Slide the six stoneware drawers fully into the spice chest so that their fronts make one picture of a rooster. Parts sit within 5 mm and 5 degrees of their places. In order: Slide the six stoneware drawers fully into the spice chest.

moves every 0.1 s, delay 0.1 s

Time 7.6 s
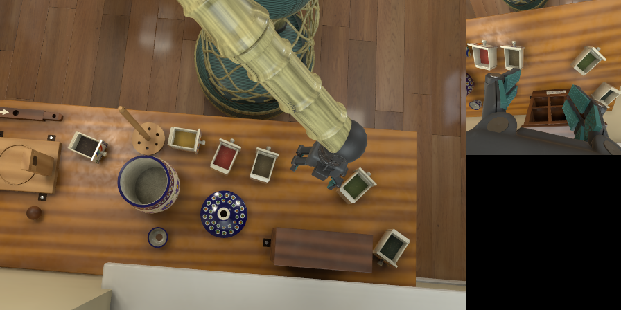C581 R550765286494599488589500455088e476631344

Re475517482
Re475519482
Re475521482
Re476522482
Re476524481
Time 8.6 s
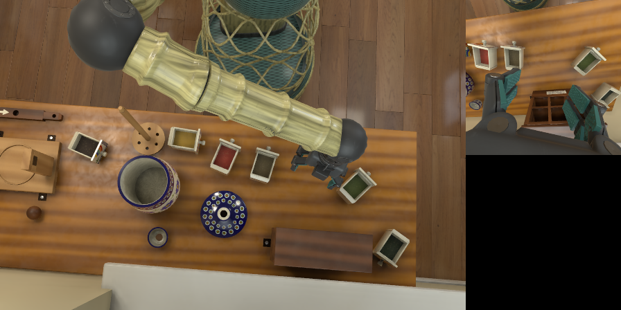C581 R550765286494599488589500455088e450655324

Re483531484
Re485532485
R504502501e491529487
R511506502e504518490
R521512503499501501500e520508491
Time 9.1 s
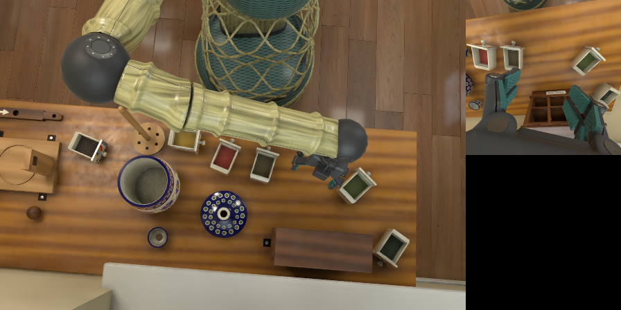C581 R551766286494599488589500455088e442672316

R532517505497503501500e537502491
R540520506496506502500e549500492
R544521507494508504500e559501493
R545522508493509504500e564500496
R546521508492510504500e566502499
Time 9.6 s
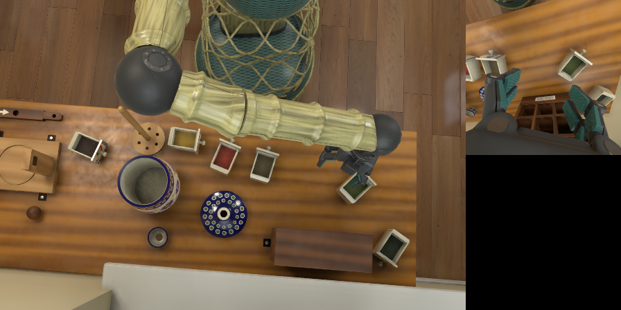C581 R571776289488598482584501446088e463674311

R545520508492511505500e568504503
R545521508493510506500e570507506
R544521507493510505500e567511508
R541523506493509505500e560516508
R531523504495507504500
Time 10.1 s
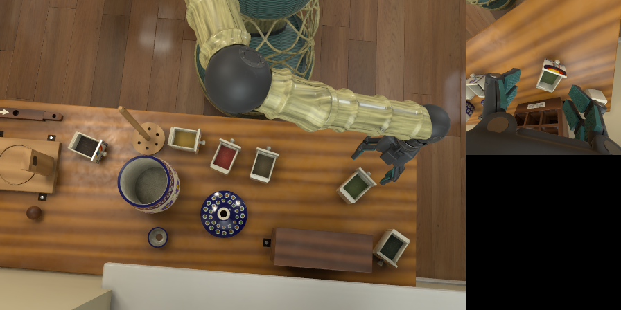C581 R595788294474593474572500430088e501678313

R517521500497504502500
R505516498498502501500
R499508499
R499502500
hold
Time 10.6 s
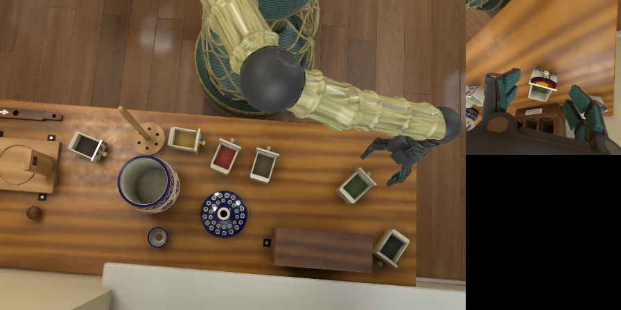C581 R602796294468591472567500426088e516684316

hold
hold
R501507500
R501515499500499500500e502510497
R499523497e502516495
R496528495e501518494
